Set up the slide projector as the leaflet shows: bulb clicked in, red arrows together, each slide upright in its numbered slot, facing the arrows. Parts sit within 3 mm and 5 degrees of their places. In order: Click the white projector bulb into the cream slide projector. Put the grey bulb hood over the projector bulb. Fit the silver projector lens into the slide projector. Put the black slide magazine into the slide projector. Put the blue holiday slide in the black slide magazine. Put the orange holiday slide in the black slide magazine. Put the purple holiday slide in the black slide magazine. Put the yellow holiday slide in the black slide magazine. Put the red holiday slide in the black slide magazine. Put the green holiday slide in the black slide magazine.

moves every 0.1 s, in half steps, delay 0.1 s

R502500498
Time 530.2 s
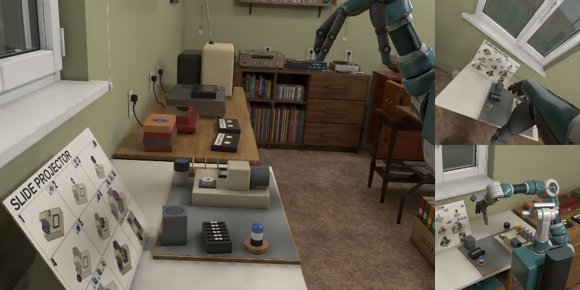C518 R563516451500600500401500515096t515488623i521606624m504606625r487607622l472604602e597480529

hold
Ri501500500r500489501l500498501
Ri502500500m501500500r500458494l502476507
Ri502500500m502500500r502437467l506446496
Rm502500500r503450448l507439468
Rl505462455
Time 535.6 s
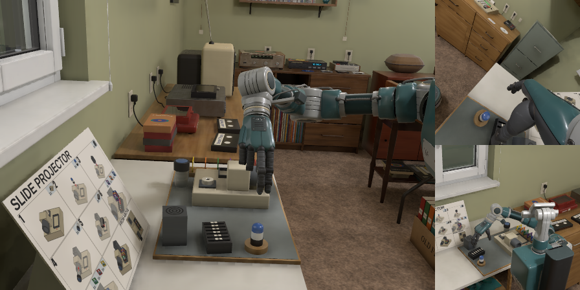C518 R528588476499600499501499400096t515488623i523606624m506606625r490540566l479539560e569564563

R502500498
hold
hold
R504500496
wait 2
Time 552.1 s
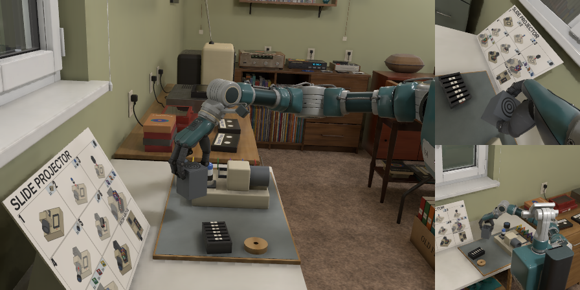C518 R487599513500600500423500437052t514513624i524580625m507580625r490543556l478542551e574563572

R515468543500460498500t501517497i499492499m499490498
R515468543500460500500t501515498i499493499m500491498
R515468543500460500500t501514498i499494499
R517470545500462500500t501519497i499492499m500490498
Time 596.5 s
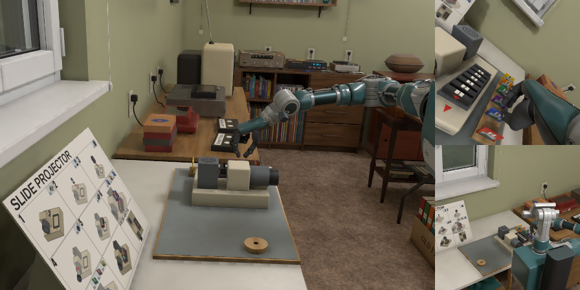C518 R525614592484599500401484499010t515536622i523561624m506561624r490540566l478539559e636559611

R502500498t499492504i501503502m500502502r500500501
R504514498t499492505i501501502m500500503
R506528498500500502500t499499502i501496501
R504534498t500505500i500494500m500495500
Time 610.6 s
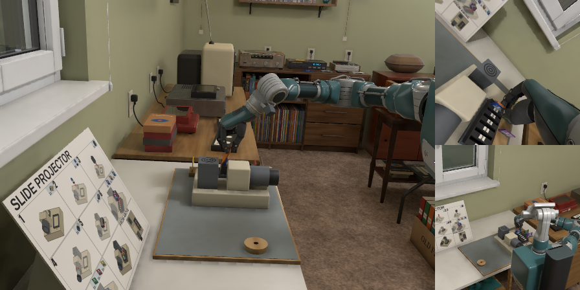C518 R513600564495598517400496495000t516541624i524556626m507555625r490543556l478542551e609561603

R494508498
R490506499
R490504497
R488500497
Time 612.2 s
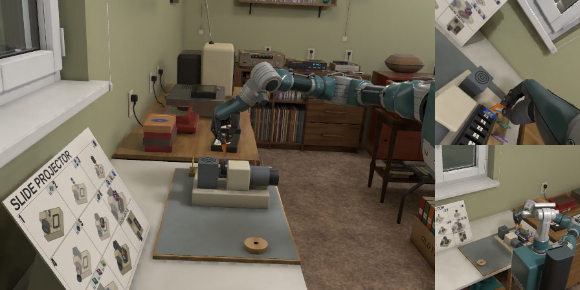C518 R508593564497598517400498495000t513541624i524553625m506555626r490543556l478542551e604559601

hold
R518498497498512502500
R532498496496522504500
R536516496496526504500
R528536496498520502500
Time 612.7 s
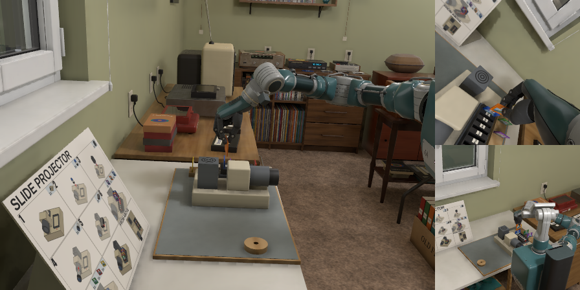C518 R511593564497599516400496502000t513541624i524553625m506555626r490543556l478542551e605559602

R518546497500512500500
R508534497500504500500e508506503
R504520498
R502508498
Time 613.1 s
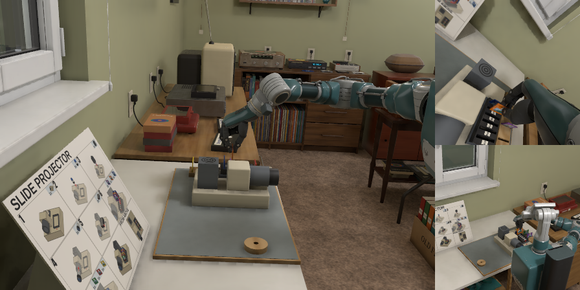C518 R515600564497599515401495512000t513541624i524553625m506555626r490543556l478542551e607561602

Rt503518493
hold
hold
hold
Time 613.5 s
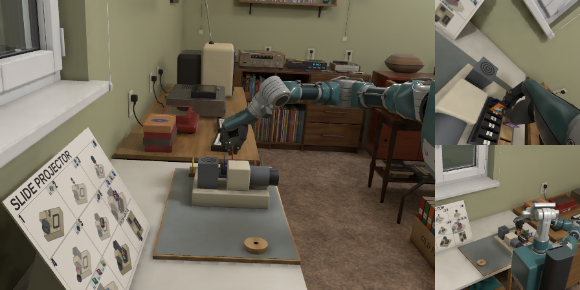C518 R515602564497599515401495512000t514541624i524553625m506555626r490543556l478542551e608561602

hold
R498498498
R494500498
R492500499
R492502501
R496506500
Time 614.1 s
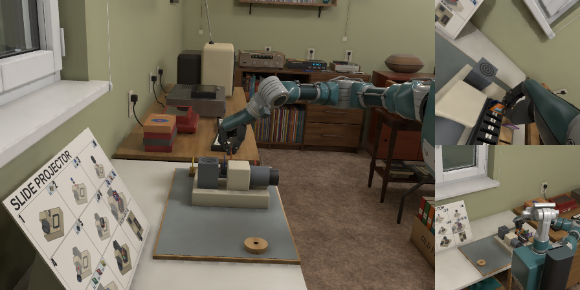C518 R514602564497599515401495512000t514541624i524553625m506555626r490543556l478542551e607561602

R500508498
R502508496
R501506492498500502500
R501504492494500500500
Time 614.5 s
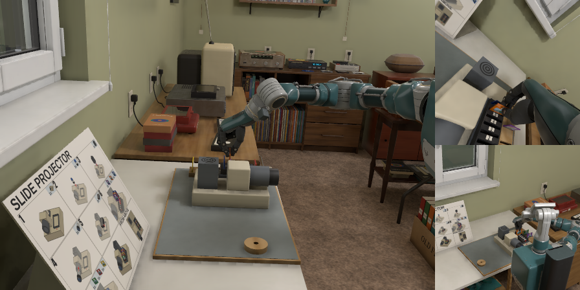C518 R513603564497599515401495512000t514541624i524553625m506555626r490543556l478542551e607562602

R502504496488500501500
R502504504482500499500
R503506510480500499500t504518493m500490495
R501506512480500499500
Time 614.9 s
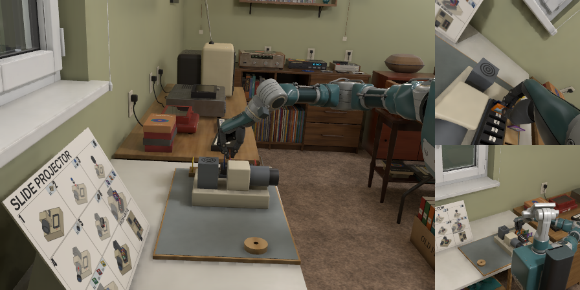C518 R513605564497600506401496512000t514541624i524553626m506555626r490543556l478542551e608563602

R501506508486500501500
R502506504
hold
hold
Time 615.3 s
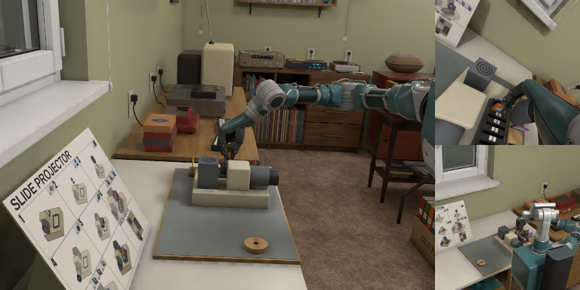C518 R513606565497600498401497512000t514541624i524553626m507555626r490543556l478542551e611563604

hold
R500502500t502511496i498494498m499494497
R502504500t500502500i500499500m500499500
R502504498t500499500i500501500m500501500
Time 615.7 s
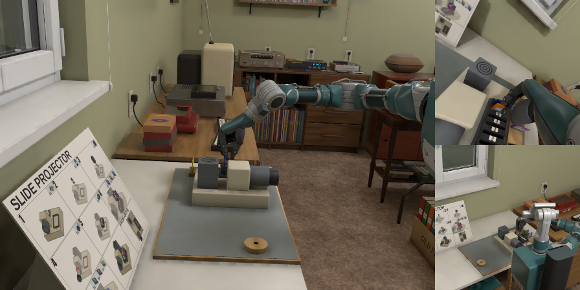C518 R513607565497600498401497512000t514541624i524553626m507555626r490543556l478542551e612563604

Rt500499500i500502500m500502500
R502498498t500499500i500502500m500502500
R504496498t500498500i500503500m500503500
R506486498t500493499i500507500m500508500r500498502l500499502
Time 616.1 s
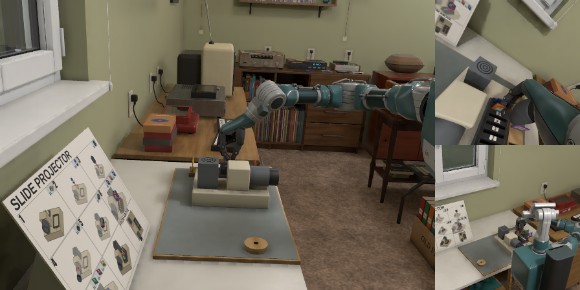C518 R513607565497600498401497512003t514538625i524555626m507556625r490543556l478542551e612564604

R506476500t501492499i500508499m500510499r500499503l500499503
R505466514500498502500i500506500m499505500r500498507l501497504
R504466530500494504500i500503500l501499505
R504486556503490508500
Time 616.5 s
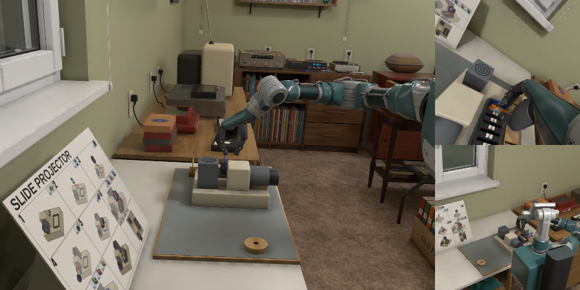C518 R514602567496600498401496511018t515530624i524563625m507565625r490540561l478539555e613562604

R503512578503488512500m500499500r500500502l500500503
R504534590503488512500r500500502
R502540586503488512500r500500502l500500502
R503540566503490510500r500500502e535496510
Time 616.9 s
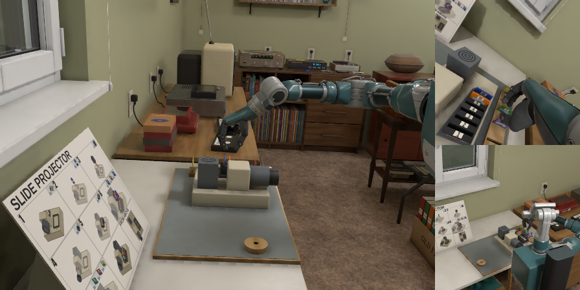C518 R514605583489599499401489503019t515530624i524563625m506564625r490540564l478539558e621562608

R503538544503494508500
R501528520
R502520506
R502512498
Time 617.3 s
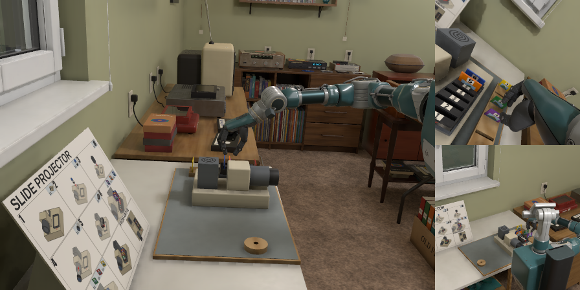C518 R514612591485599500401485499019t515530624i524563625m506564625r490540566l478539559e626561609

R502508498
hold
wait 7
R502498496
hold
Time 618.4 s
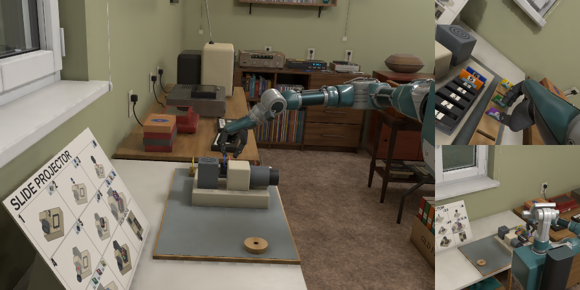C518 R514614591485599500401485499019t515530624i524563625m506564625r490540566l478539559e626562609

hold
R502498498
hold
R502506498t500504500i500495500m500495500
R504520498
R504532498i500494500m500495500
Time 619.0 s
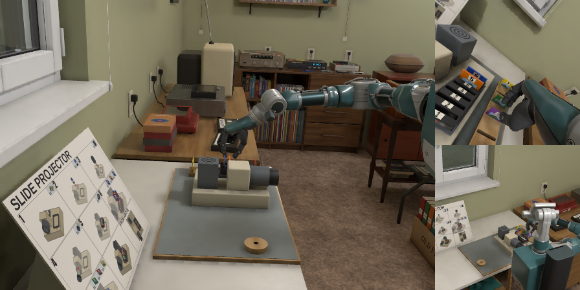C518 R514614591485599500401485499014t515532624i524561626m506561625r490540566l478539559e626562609

R504532498t500503501i500494500m500495500
R502524498t500503501i500494500m500495500
Rt500504500i500494500m500495500
Rt500506500m500495500
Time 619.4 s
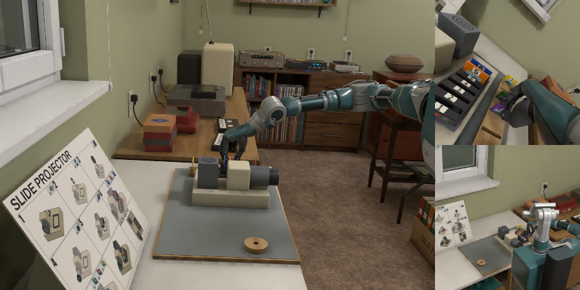C518 R515620591485599500401485499004t515535625i524554626m506555626r490540566l478539559e626564608

Rt500506500
Rt500505498i499496498m500498498
Rt501511495i498493497m499495496r500500498l501500498
Rt502517492i497490496m499492495r500500497
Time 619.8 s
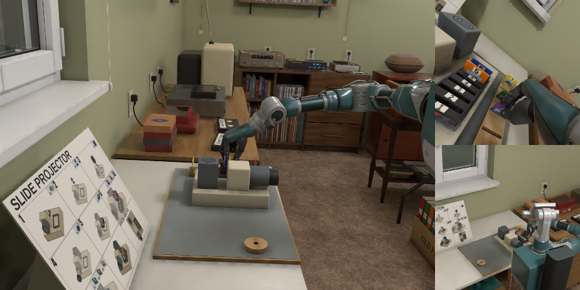C518 R515620591485599500401485499000t515537625i524552626m507553625r490540566l478539559e626564608

Rt502518492l501500497
Rt502518493r500500497
R502496498t502517494r500500497l500500498
R502484498r500500497l500500498
R502468498r500500497l500500498
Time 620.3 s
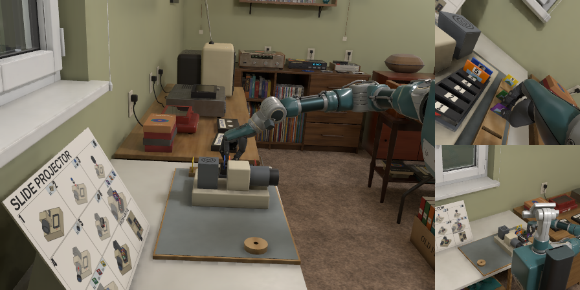C518 R515620591485599500401485499000t515538624i524551626m506552625r490540561l479539556e626564608

R501446492502500500500
R503428482504500500500r500501497l500501498
R504414466506500500500
R507410449508500499500
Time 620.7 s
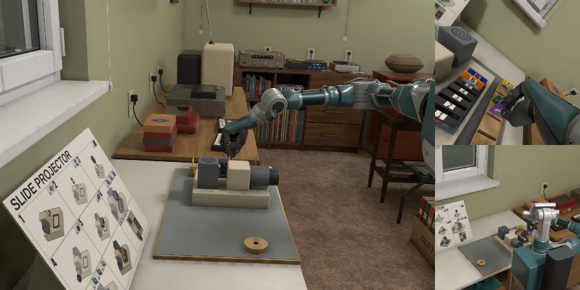C518 R515611590485599501401485499000t515538624i524551626m506552625r490540558l479540554e626562609

R508418435510500499500r499501499l500501498
R509430423512500499500
R512454409516500497500
R511480403518500497500r500502499e451496485
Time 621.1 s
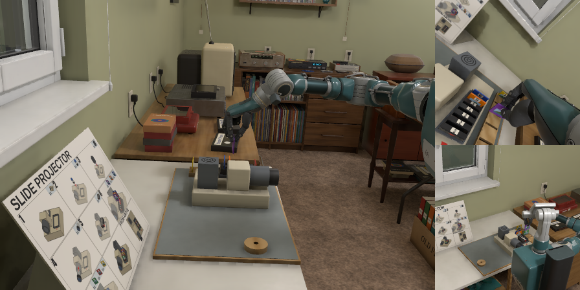C518 R516595578485599508401485498000t515538624i524551626m506552625r490541557l478541551e622559608

R511516425514500499500
R507538455508500499500
R505542482
R502528494
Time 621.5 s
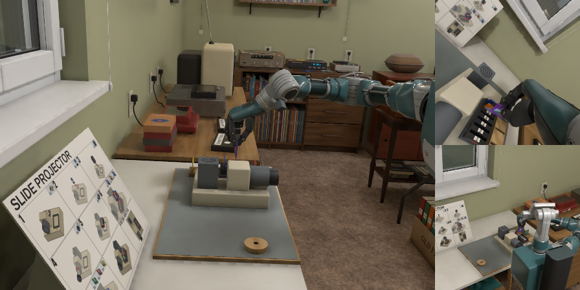C518 R517596564486598517401487497000t515538624i524551626m506552625r490543556l478541551e615560606

R502514498
R502506498
R502502498
hold
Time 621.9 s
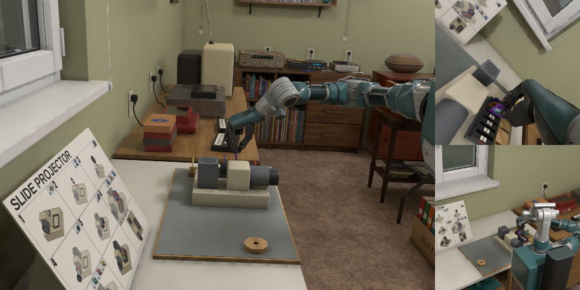C518 R517600564487598517401487497000t515538624i524551626m506552625r490543556l478541551e615561605

hold
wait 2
R502502498500502500500
R500506498498508500500
R498510498498510500500
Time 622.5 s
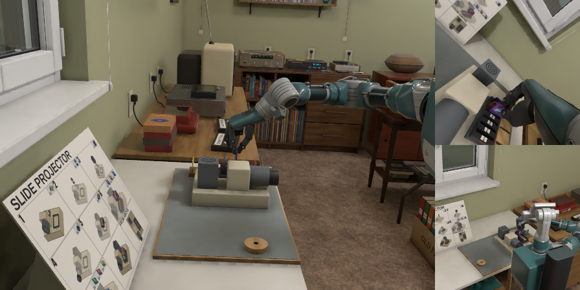C518 R518601564487598517401487498000t515538624i524551626m506552625r490543556l478541551e615562605

R496510500
R498510502
R500508500
R502506494
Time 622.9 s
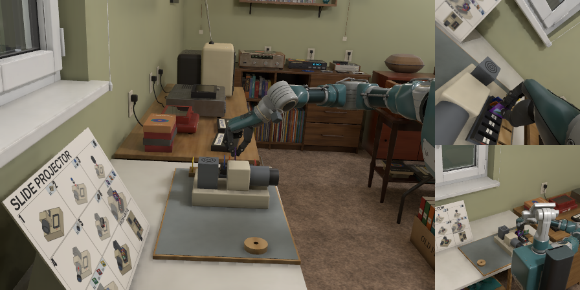C518 R517603564488598517401487502000t515538624i524551626m506552625r490543556l478541551e614563605

R501504490496500500500
R501502490492500501500
R502504500486500501500
R502506506484500499500
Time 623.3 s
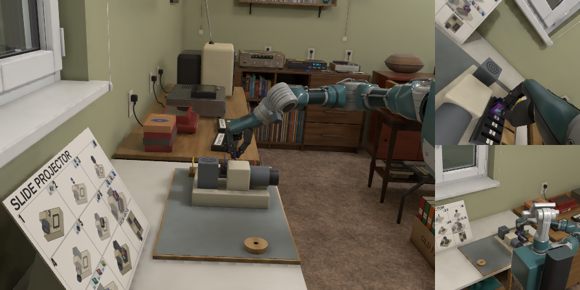C518 R517604563487598513401487502000t515538624i524551626m506552625r490543556l478541551e614563605

R503506510480500499500
R501504510482500499500
R501506508486500501500
R502506502
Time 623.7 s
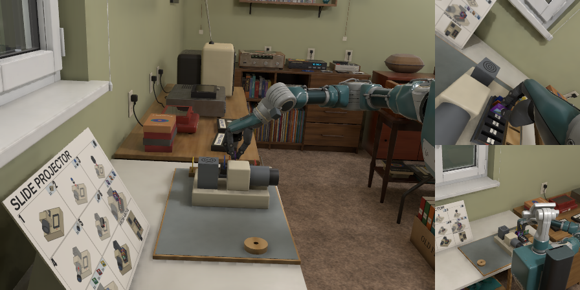C518 R517605565488599501401488504000t515538624i524551626m506552625r490543556l478541551e618563606

R502504502
R502500500
hold
hold
R502500498t502510497i498495498m500497499
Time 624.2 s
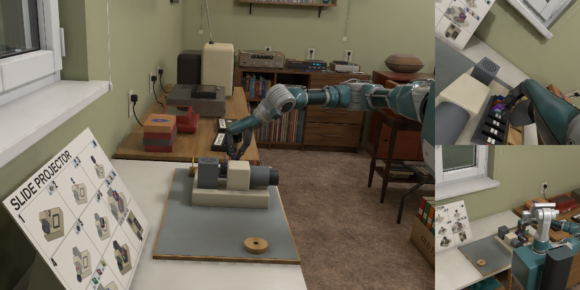C518 R517606565487599499401487504000t515538624i524551626m506552625r490543556l478541551e619564606

R502502498t500501500i500499500m500499500
Rt500499500i500501500m500501500
R502502498t500499500i500501500m500502500
R502498498t500499499i500502499m500502499
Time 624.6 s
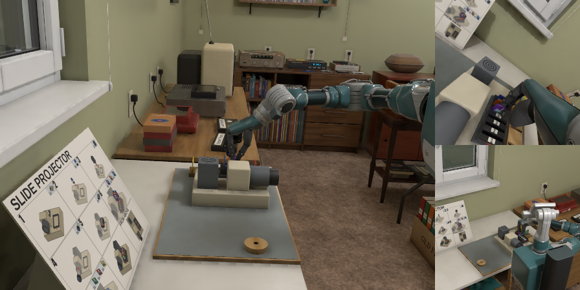C518 R517607565487599499401487504001t515536625i524552626m506553625r490543556l478541551e619564606

R504494498t500498500i500503500m500503500
R506486498t500492500i500511500m500510500r500499502l500499502
R504478500t500493500r500498506l500498505
R491466509t500497500r500499504
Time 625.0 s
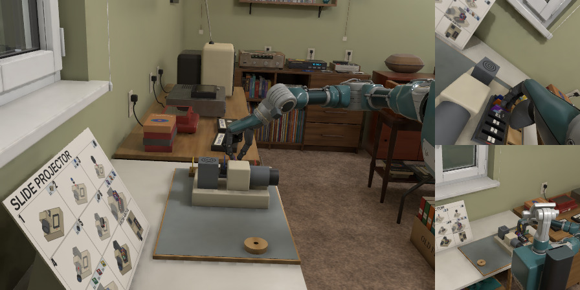C518 R517606565487599499401487504013t515532624i524559626m507560625r490542557l478541552e619563607

R471460520r500497504
R446478536502498502500r500498504l501500502
R427504549502496502500
R416522558502496502500l501500502e452510479
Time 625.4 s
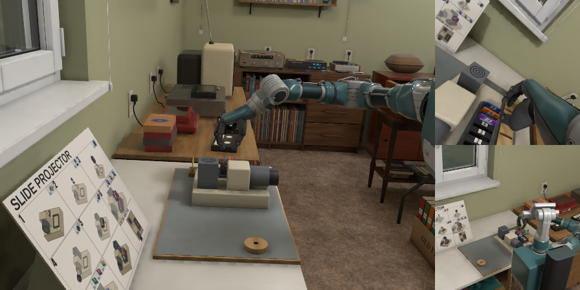C518 R510600571487599500401487503018t515530624i524563626m507564625r490539563l478539556e616562606

R414524560502496502500m500500501r500501502l500500502e448508475
R416526558502496504500e442510470
R420528556l500500502e444514466
R431532549502498504500e448514466
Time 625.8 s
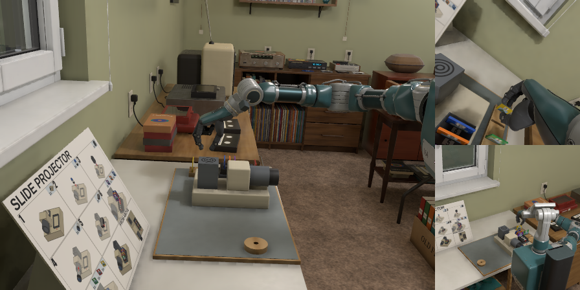C518 R493606583486599500401486500018t515530624i524563626m507564626r490540565l478539559e606564601

R446532538
R469526520
R488522507
R500514500
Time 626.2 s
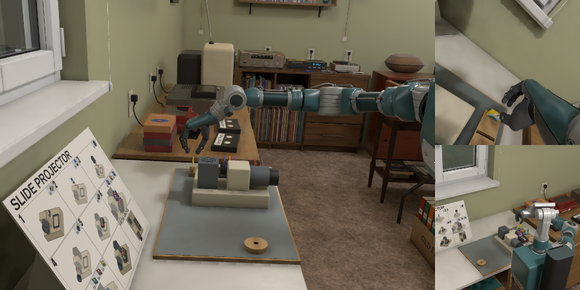C518 R483612591485599500401485499018t515530624i524563626m507564626r490540566l478539560e597566595

R502510498
hold
hold
hold
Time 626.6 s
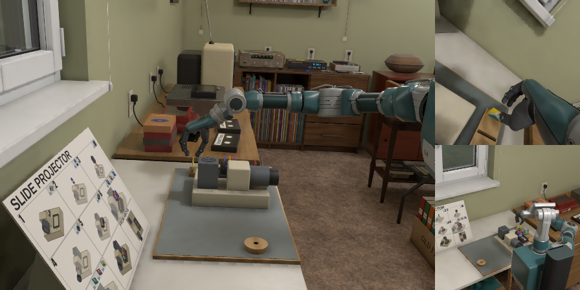C518 R483614591485599501401485499018t515530624i524563626m507564626r490540566l478539560e596568595

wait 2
R504512500t500505500i500494500m500494500
R506528502
R506534502t500505500i500493500m500494500
R504528500t500505500i500493500m500494500
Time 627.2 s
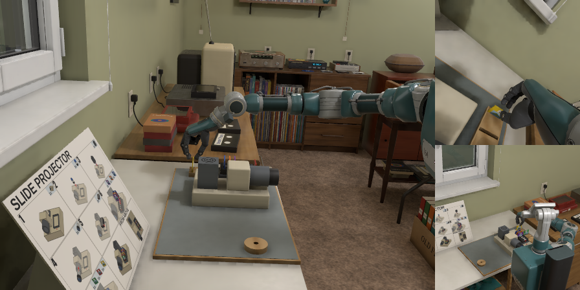C518 R483618591485599501401485500009t515534624i524558626m507559626r490540566l478539560e597569595

R502514498t500505500i500493500m500494500
Rt500505500m500494499
Rt500501500i499497499m500498499
Rt501508497i498495498m499496498r500500499l500500499
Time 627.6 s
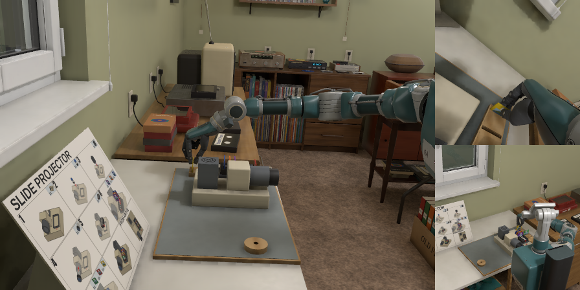C518 R483620591485599501401485499000t515538625i525553626m507553626r490540566l478539560e597570594

Rt502515494i498493497m499494496r500500497l501500497
Rt502519492i498491496m499492495
Rr500500497l501501497
Ri497490496m499491496r500500497l501500498
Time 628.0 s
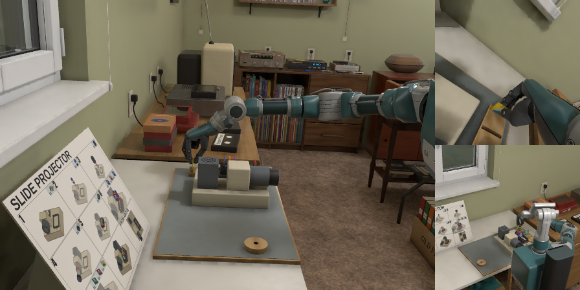C518 R483620591485599501401485499000t515539624i524552626m506553625r490540563l479539557e597570594

Rl500500498
R502492498r500500497l500500498
R502478498
R508458493m500492496r500501497l500501498
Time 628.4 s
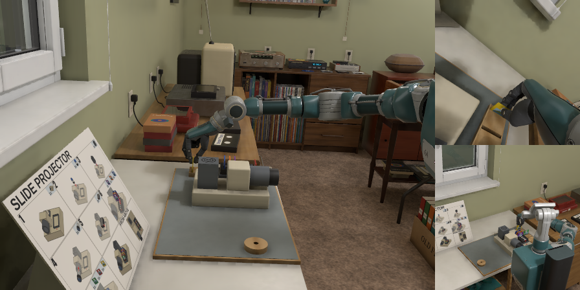C518 R483620591485599501401485499000t515539624i524552626m506552625r490540560l479540554e597570594

R517436485502500500500
R536426473504500500500
R555428460508500499500r499501499l500501498
R571434449508500499500
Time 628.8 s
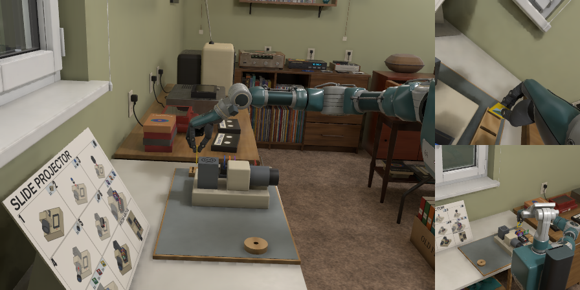C518 R488608588485599502401485499000t515539624i524551626m507552625r490541558l479541552e600566597

R576438445510500497500e544470529
R578442445510500497500r500501499e542470525
R582450440510500497500
R586466438510500497500
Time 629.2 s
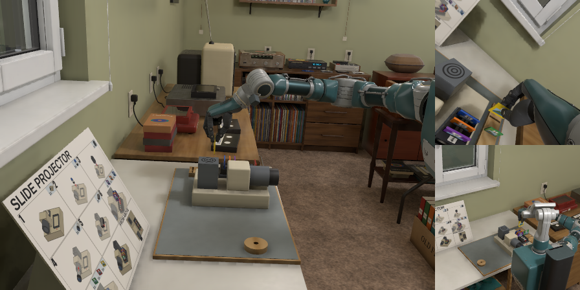C518 R503596578485598509401485498000t515539624i524551626m507552625r490542556l478542551e609561603

R590482436512500497500
R580504442510500497500
R561526454508500497500
R536538471
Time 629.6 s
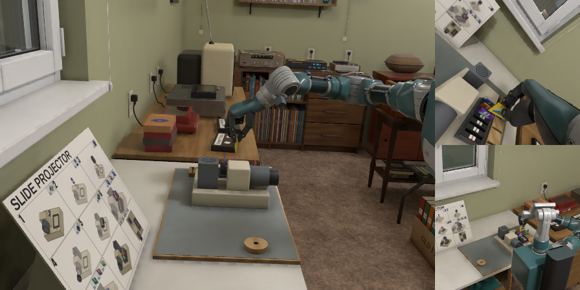C518 R519593566486598516401486498000t515539624i524551626m507552625r490542556l478542551e616559606

R517534487
R506524496
R502514498
hold
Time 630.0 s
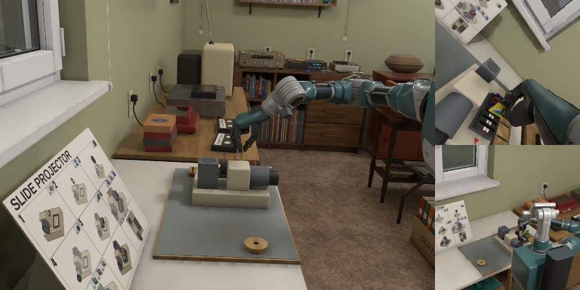C518 R522599564487598517401487497000t515539624i524551626m507552625r490542556l478542551e618561607

hold
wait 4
R500502498500502500500
R500506498500504502500
R500510498500506504500
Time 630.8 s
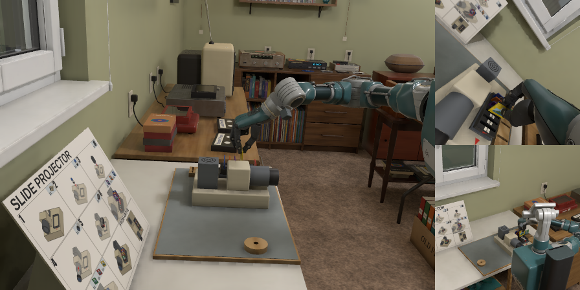C518 R522600564487598517401487498000t515539624i524551626m507552625r490542556l478542551e618561607

R498510500500506504500
R498510502
R498510500
R500508498
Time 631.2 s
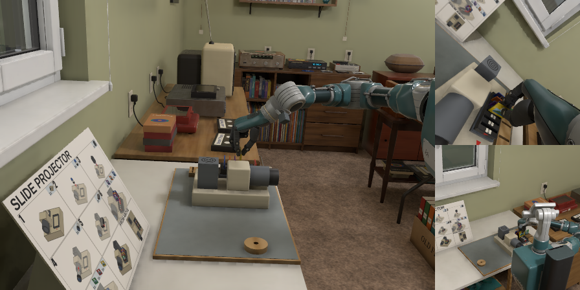C518 R521602564486597518401485501000t515539624i524551626m507552625r490542556l478542551e618562606

R502506494
R503504490496500500500
R502504494490500499500
R502504502484500499500
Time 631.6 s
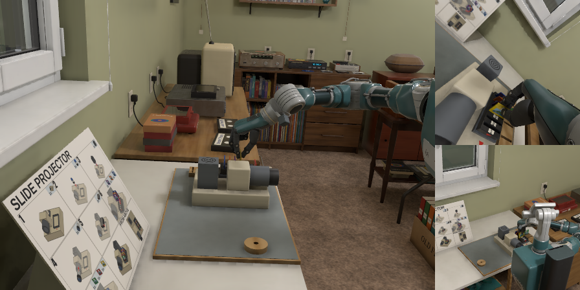C518 R521604563486598516401485502000t515539624i524551626m507552625r490542556l478542551e618563606

R501506508482500499500
R503506510480500499500
R501506508484500501500
R502504506490500501500
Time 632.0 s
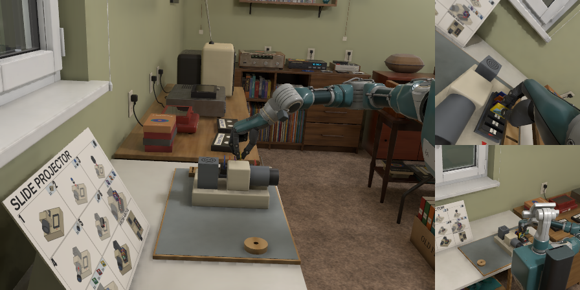C518 R521605565486599503401486504000t515539624i524551626m507552625r490542556l478542551e621563607

R502504502
hold
hold
hold
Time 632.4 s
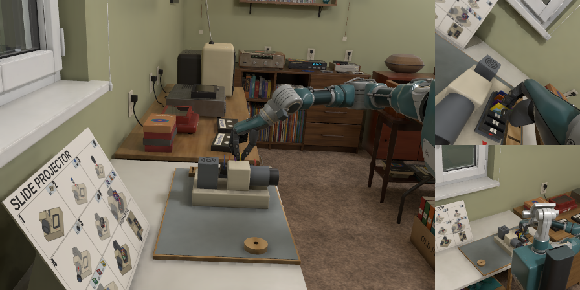C518 R521606565486599501401486504000t515539624i524551626m507552625r490542556l478542551e623562608

R502502498t502510497i499495499m499495498
Rt500501500i500499500m500499500
R502502498t500499500i500501500m500501500
Rt500499500i500504501m500502500
Rt500499499i500504500m500503499
